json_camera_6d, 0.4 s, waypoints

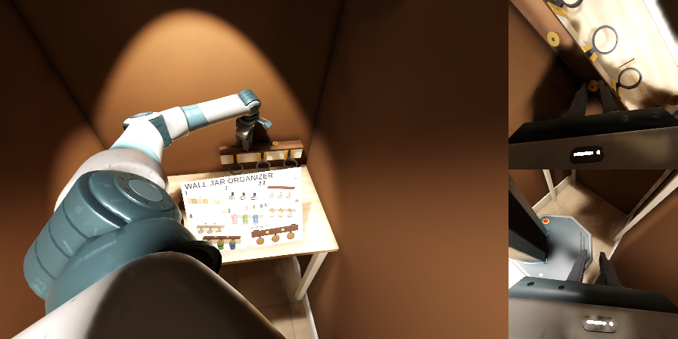R 219 747 598, -24 17 95, 85 -45 29, 30. L -30 -110 993, -3 46 89, -39 81 -44, 26. Base. Head 48 46. Camera 1651, 0 -69 -72
{"right": {"position": [0.219, 0.747, 0.598], "rotation": [-0.476, -0.879, 0.038, 0.846, -0.445, 0.294], "gripper": 0.030}, "left": {"position": [-0.030, -0.110, 0.993], "rotation": [0.922, 0.356, -0.153, -0.386, 0.811, -0.440], "gripper": 0.026}, "base": [0.000, 0.000, 0.000], "head": [0.844, 0.802]}

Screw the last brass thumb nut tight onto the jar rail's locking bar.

{"right": {"position": [0.219, 0.747, 0.598], "rotation": [-0.476, -0.879, 0.038, 0.846, -0.445, 0.294], "gripper": 0.030}, "left": {"position": [-0.028, -0.108, 0.992], "rotation": [0.751, 0.593, -0.289, -0.659, 0.653, -0.372], "gripper": 0.041}, "base": [0.000, 0.000, 0.000], "head": [0.843, 0.802]}
